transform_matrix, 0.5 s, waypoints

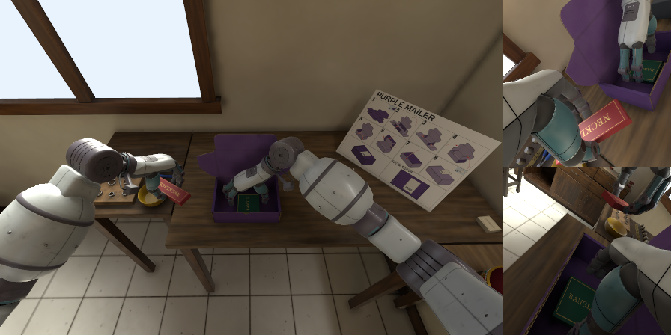R 569 13 55, 1 0 -100, 0 100 0, 101, tips 21 -2 153, 30 118 154, 6 122 155. L 552 263 150, 0 -1 -100, -83 55 -1, 39, tips 21 -26 153, 30 -85 154, 6 -85 154. Base. Head 0 49. Camera 132 1 727, 66 0 -75, 0 -100 0
right matrix: -1.000 -0.004 0.008 0.569 -0.004 1.000 0.001 0.013 -0.008 0.001 -1.000 0.055; gripper: 0.101; thumb: 0.021 -0.002 0.153; index: 0.030 0.118 0.154; middle: 0.006 0.122 0.155
left matrix: -0.555 -0.832 0.003 0.552 -0.832 0.555 -0.008 0.263 0.005 -0.006 -1.000 0.150; gripper: 0.039; thumb: 0.021 -0.026 0.153; index: 0.030 -0.085 0.154; middle: 0.006 -0.085 0.154
base: 0.000 0.000 0.000
head: -0.001 0.849

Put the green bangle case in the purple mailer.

right matrix: -0.994 0.110 0.014 0.548 0.110 0.994 -0.012 -0.061 -0.015 -0.011 -1.000 0.145; gripper: 0.099; middle: 0.006 0.118 0.155
left matrix: -0.272 -0.962 0.001 0.559 -0.962 0.272 -0.011 0.131 0.010 -0.004 -1.000 0.141; gripper: 0.024; thumb: 0.022 -0.044 0.149; index: 0.030 -0.075 0.152; middle: 0.006 -0.079 0.152
